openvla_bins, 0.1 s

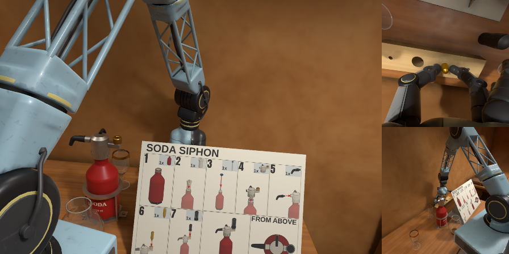R -22 156 1004, -10 90 43, -99 -4 -13, 17, tips 0 -21 176, 30 125 157, 0 19 178, -30 124 157. Camera 632, 7 -90 -43

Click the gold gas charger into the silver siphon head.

128 128 128 128 128 128 0 128 125 128 128 128 128 128 128 128 128 128 128
